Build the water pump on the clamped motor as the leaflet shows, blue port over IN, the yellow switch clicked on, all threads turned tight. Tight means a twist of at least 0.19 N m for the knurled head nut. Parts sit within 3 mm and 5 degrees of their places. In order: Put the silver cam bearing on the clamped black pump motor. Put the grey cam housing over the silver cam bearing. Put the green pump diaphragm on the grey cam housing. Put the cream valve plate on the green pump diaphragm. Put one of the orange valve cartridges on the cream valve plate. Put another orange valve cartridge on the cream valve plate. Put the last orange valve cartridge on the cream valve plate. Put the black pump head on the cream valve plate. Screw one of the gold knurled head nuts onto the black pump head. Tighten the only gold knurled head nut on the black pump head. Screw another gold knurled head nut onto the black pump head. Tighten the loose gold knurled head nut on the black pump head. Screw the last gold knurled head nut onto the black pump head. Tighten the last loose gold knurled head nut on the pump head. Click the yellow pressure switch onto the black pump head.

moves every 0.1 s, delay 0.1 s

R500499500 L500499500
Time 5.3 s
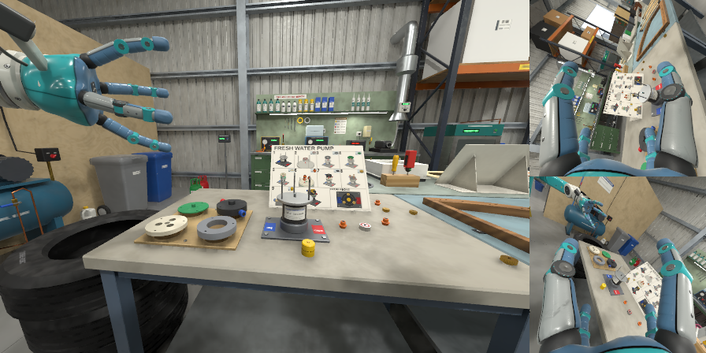C512 R579479269423507564564515575126t500427623i572500623m500572623r428500623e621531190 L459486320587507549543538418126t500573623i573500623m500427623r427500623e352493256 E519512

R500496499 L500496500e500502500
R500489499e498493502 L500489499e503506500
R499481499e497486503 L499481499e505506500
R499476500e499480503 L499476499e506503502
R500474500e501478504 L500473500e507500504
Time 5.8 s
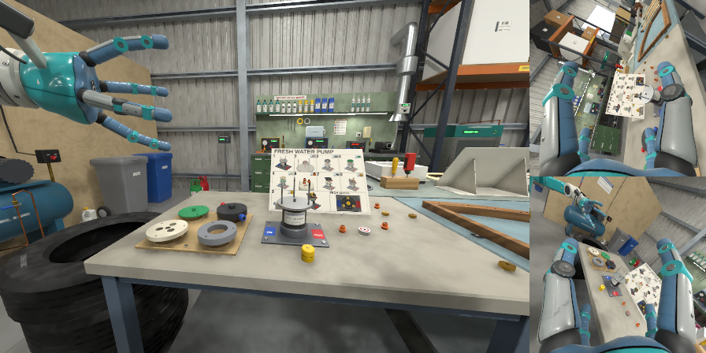C512 R579478269423507564564515575126t500427623i572500623m500572623r428500623e621532191 L459486320587507549543538418126t500573623i573500623m500427623r427500623e354500256 E519512

R500476500e500480503 L500475500e507498503
R500479500e498481501 L500479500e507498501
R500484499e495484499 L500484499e507499499
R500491499e495492498 L500491499e507505498
Le505507499
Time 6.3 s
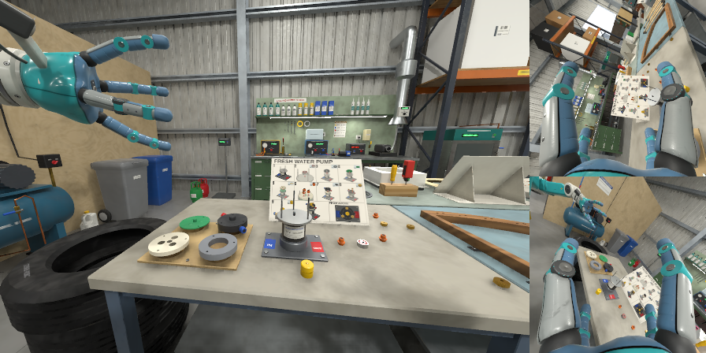C512 R579479269423507564564515575126t500427623i572500623m500572623r428500623e620533191 L459486320587507549543538418126t500573623i573500623m500427623r427500623e358512257 E519512

hold
hold
hold
hold
B505500502
B516500508
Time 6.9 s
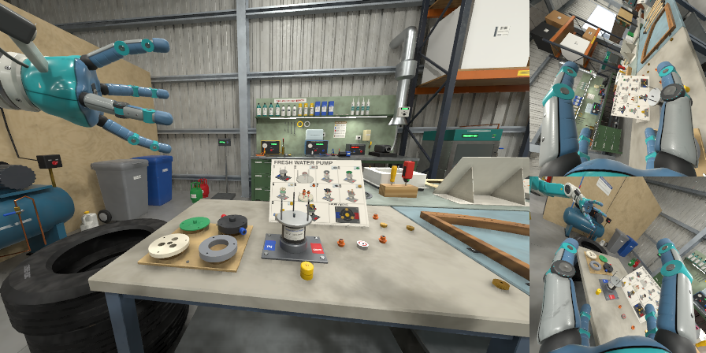C512 R579479269423507564564515575126t500427623i572500623m500572623r428500623e620533192 L459486320587507549543538418126t500573623i573500623m500427623r427500623e359513258 E519512

B528500515
B539501522
Le489476498 B548501529
L500500501 B556501531
R500499500 B561502532
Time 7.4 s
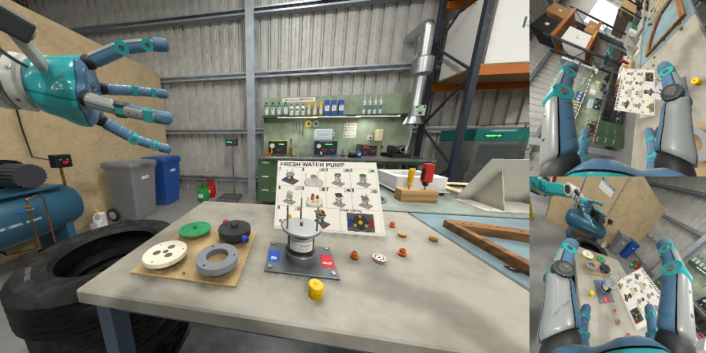C512 R579479269423507564564515575126t500427623i572500623m500572623r428500623e620533191 L459486320587507549543538418126t500573623i573500623m500427623r427500623e357508257 E519512

L499499502 B562502533
B560502532
B556503528
B549504520
B539504511
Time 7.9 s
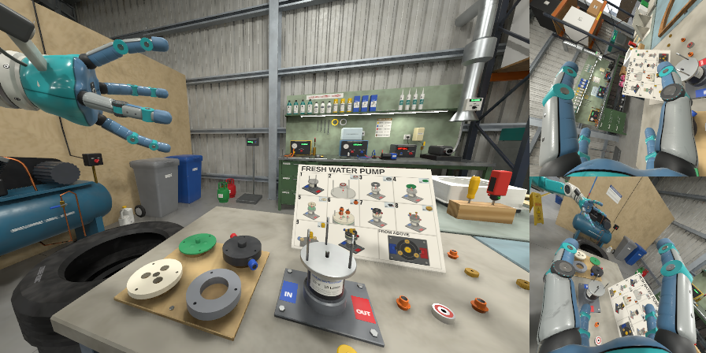C512 R579479270423507564564516575126t500427623i572500623m500572623r428500623e620532192 L459486320587507549543538418126t500573623i573500623m500427623r427500623e356506256 E519512

R499498497 L500499498e511525503 B527504502
B515505495
hold
hold
hold
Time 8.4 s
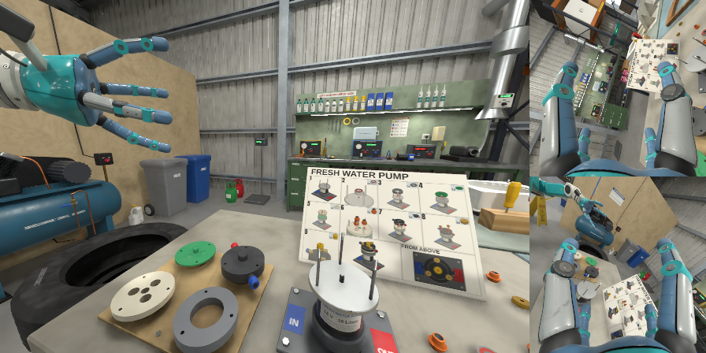C512 R579479269423507564564516575126t500427623i572500623m500572623r428500623e620532191 L459486320587507549543538418126t500573623i573500623m500427623r427500623e358512257 E519512

hold
hold
hold
B500500500
E494510
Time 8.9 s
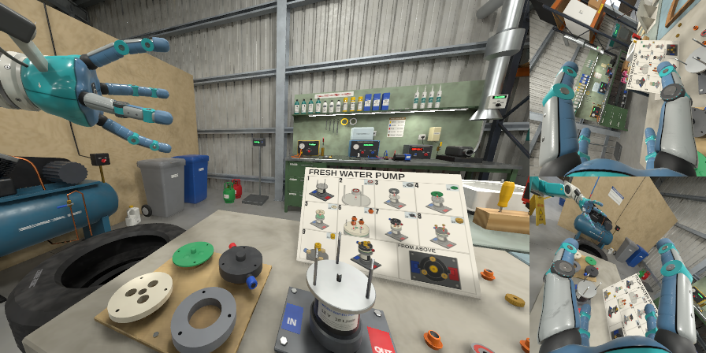C512 R579479269423507564564515575126t500427623i572500623m500572623r428500623e620532191 L459486320587507549543538418126t500573623i573500623m500427623r427500623e358512257 E519512

E479535
E461567
E447591
E443598
E451584
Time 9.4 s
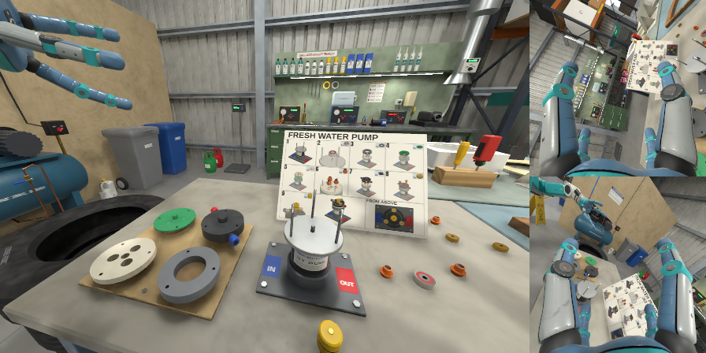C528 R571472283414507550550515585126t500427623i572500623m500572623r428500623e624525213 L444479313578507563556538426126t500573623i573500623m500427623r427500623e355505234 E509528

E468554
hold
hold
hold
hold
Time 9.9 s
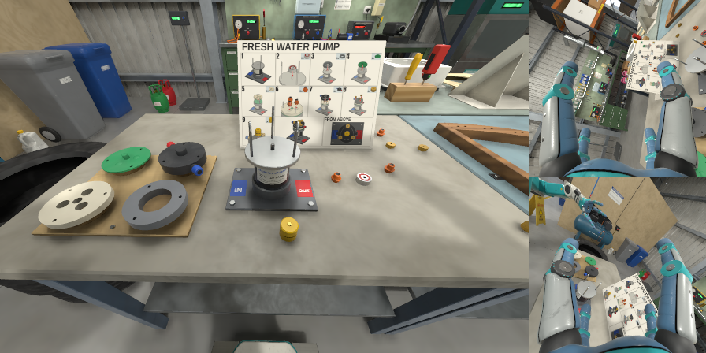C542 R562466295407507537538515591126t500427623i572500623m500572623r428500623e624520234 L432474307568507573566538435126t500573623i573500623m500427623r427500623e355500216 E501542

hold
hold
R500503502498500498500t500504500i496500500m500496500r504500500
R500509506496500496500t500512500i488500500m500488500r512500500
R499518511493501492500
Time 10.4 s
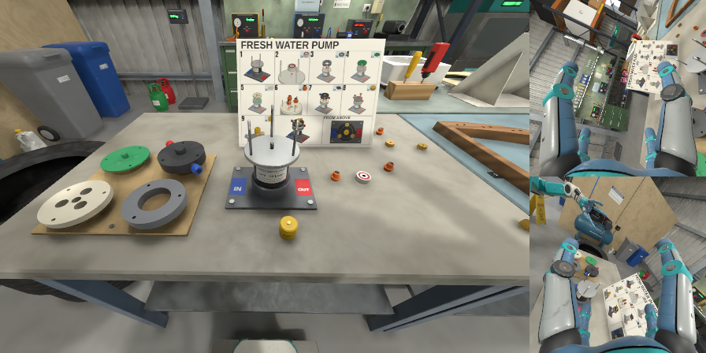C542 R562467296407510537538517591126t500430623i570500624m500570624r430500624e625519234 L432474307568507573566538435126t500573623i573500623m500427623r427500623e355500216 E501542

R499526515490501488500t500510499i490500499m500490499r510500499
R499530517489501486500t500507499i490500499m500490499r510500499
R499533518488502486500t500505500i489500500m500489500r511500500
R499534518488503485500t500505500i488500500m500488500r512500500
R499535517488503485500t500506500i487500500m500487500r513500500
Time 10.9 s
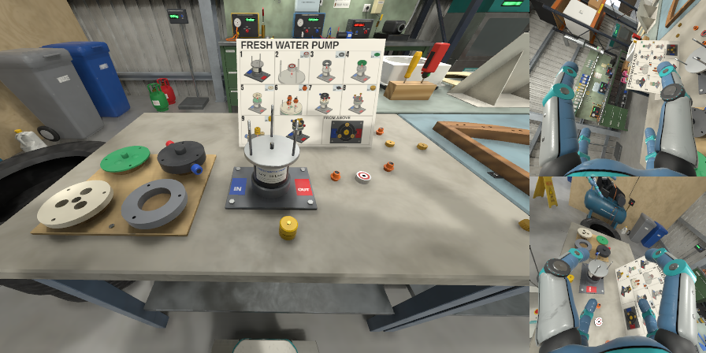C542 R561484305414537534545525586094t500444623i552500623m500552623r448500623e630510238 L432474307568507573566538435126t500573623i573500623m500427623r427500623e355500216 E501542

R499535516488503485500t500507500i488500500m500488500r512500500
R499535516488504485500t500508500i488500500m500488500r512500500
R499535515489504484500t500509500i488500500m500488500r512500500
R498535514489504484500t500509500i495500500m500495500r505500500
R498536514489505485500t500512500i495500500m500495500r505500500
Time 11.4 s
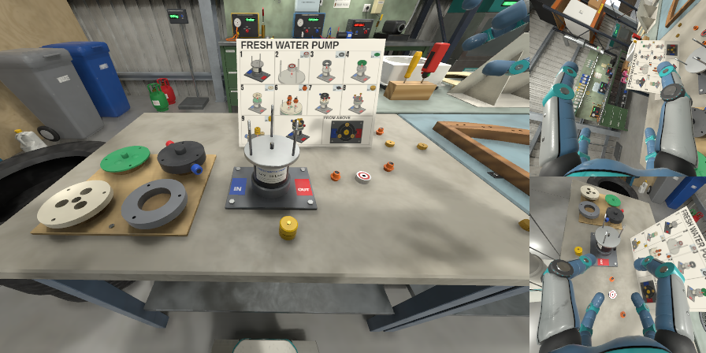C542 R561503313429565528556528578068t500455623i536500623m500536623r464500623e631504245 L432474307568507573566538435126t500573623i573500623m500427623r427500623e355500216 E501542

R499536514489505484500i499500500m500499500r501500500
R498536513490505484500t500506499i487500497m500487497r513500497
R498536513491506484500t500502500i498500500m500499500r502500500e484502522
R498537513491506484500t500506499i492500498m500492498r508500498
R498536512491506484500t500502500i504500501m500504501r496500501
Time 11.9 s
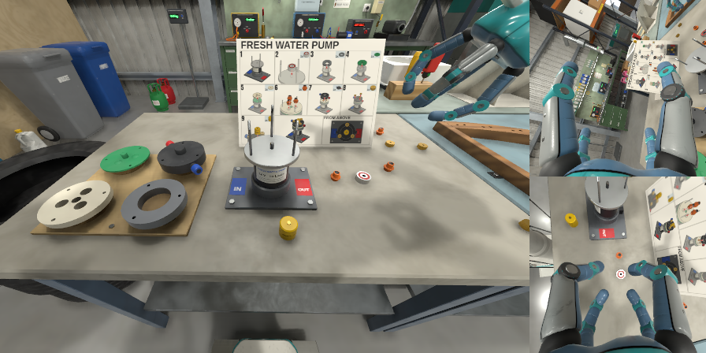C542 R560527322457589517573522565048t500467623i527500622m500528622r473500622e624503259 L432474307568507573566538435126t500573623i573500623m500427623r427500623e355500216 E501542

R498536512491506484500i504500501r496500501
R498537512492506484500t500499501
R498538512492506483500
R498537511493506484500
R498536508495505487500
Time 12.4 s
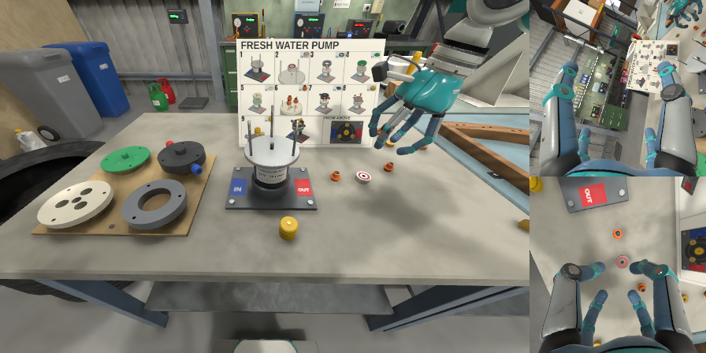C542 R560547328485599505583509554049t500468623i531500623m500530623r469500623e613504269 L432474307568507573566538435126t500573623i573500623m500427623r427500623e355500216 E501542

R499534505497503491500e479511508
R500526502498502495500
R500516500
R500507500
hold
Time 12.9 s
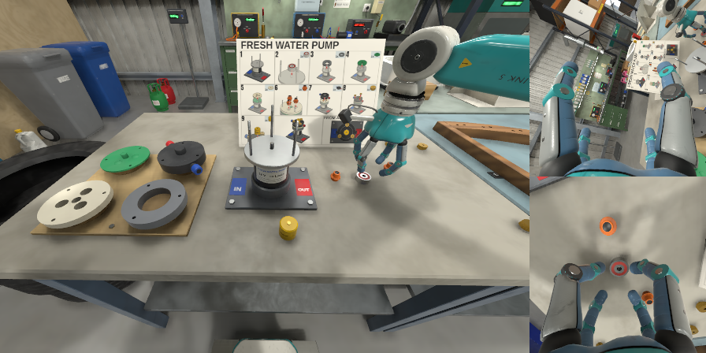C542 R560563331500600499587500549049t500468623i531500623m500531623r469500623e604508274 L432474307568507573566538435126t500573623i573500623m500427623r427500623e355500216 E501542

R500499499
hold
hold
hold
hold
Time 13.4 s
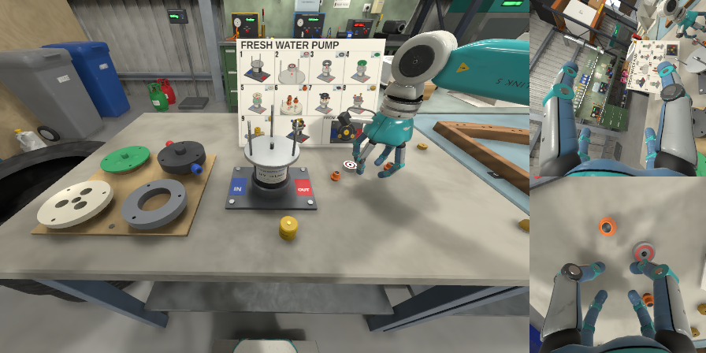C542 R560564331500600500587500549049t500468623i531500623m500531623r469500623e604508273 L432474307568507573566538435126t500573623i573500623m500427623r427500623e355500216 E501542

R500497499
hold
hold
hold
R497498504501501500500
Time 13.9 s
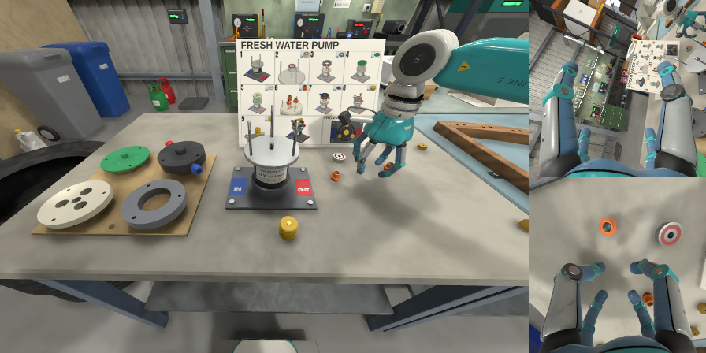C542 R560563331500600500587500549049t500468623i531500623m500531623r469500623e604508273 L432474307568507573566538435126t500573623i573500623m500427623r427500623e355500216 E501542

R495497511501504500500
R491496522500508500500
R487495532500511500500
R485495536500513500500
R486496534500512500500
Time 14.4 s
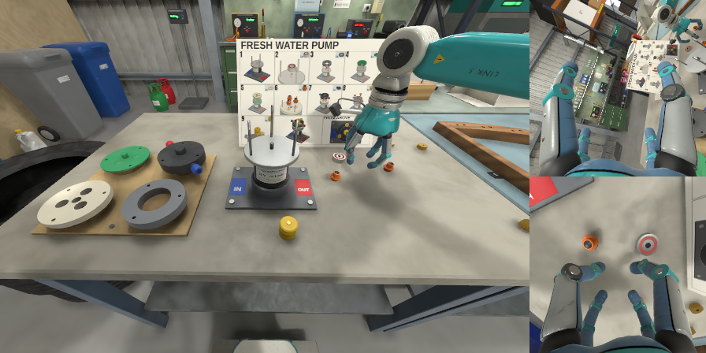C542 R555562342500600500593500537049t500468623i531500623m500531623r469500623e592504282 L432474307568507573566538435126t500573623i573500623m500427623r427500623e355500216 E501542

R490498525501509500500
R494499515501506500500
R498499506
R500498502
hold
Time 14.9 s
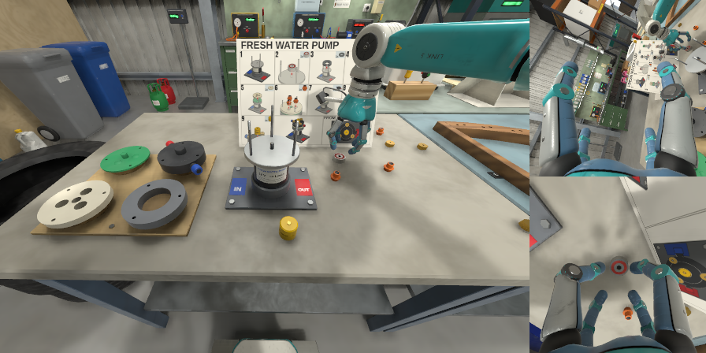C542 R551562352500600500597500525049t500468623i531500623m500531623r469500623e582500287 L432474307568507573566538435126t500573623i573500623m500427623r427500623e355500216 E501542

hold
hold
hold
R501503498
R503509498
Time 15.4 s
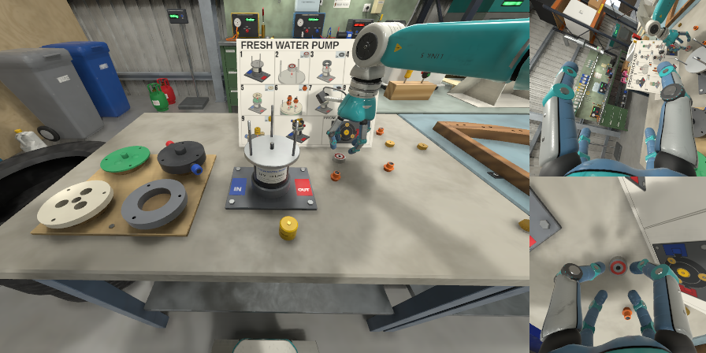C542 R551562352500600500597500525049t500468623i531500623m500531623r469500623e582500287 L432474307568507573566538435126t500573623i573500623m500427623r427500623e355500216 E501542

R504517498
R505521497
R504521498
R502519499
R500515499
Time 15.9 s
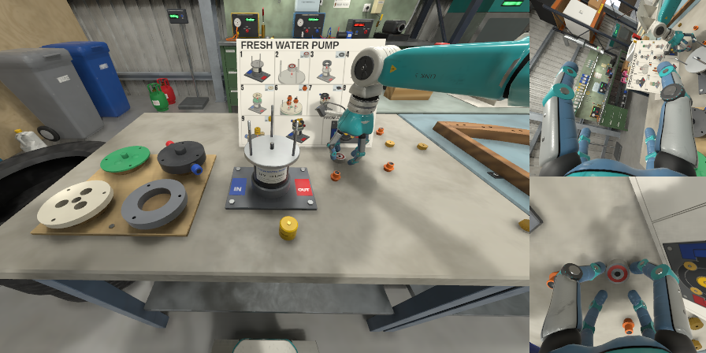C542 R553571352500600500597500525049t500468623i531500623m500531623r469500623e581503286 L432474307568507573566538435126t500573623i573500623m500427623r427500623e355500216 E501542

R500512498
R500513498t500508500i492500500m500492500r508500500
Rt500511500i489500500m500489500r511500500
Rt500512500m500489500
Rt500506498i492500498m500492498r508500498
